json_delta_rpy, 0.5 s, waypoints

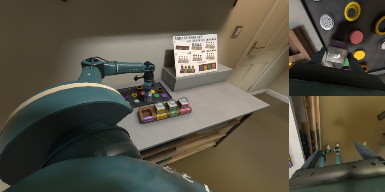R 516 -220 280, 0 0 -100, 0 -100 0, 110. L 433 501 63, 1 0 -100, 78 63 1, 70. Base. Head 54 40. Camera 80 69 513, 45 62 -64, 81 -59 0

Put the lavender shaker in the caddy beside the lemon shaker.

{"right": {"position": {"x": 0.0, "y": 0.5, "z": 0.3}}, "left": {"position": {"x": -0.1, "y": 0.0, "z": 0.2}, "grip": 0.39}, "base": {"forward": 0.3, "left": -0.1, "turn_left": 0.0}, "head": {"pan": -0.1, "tilt": 0.0}}
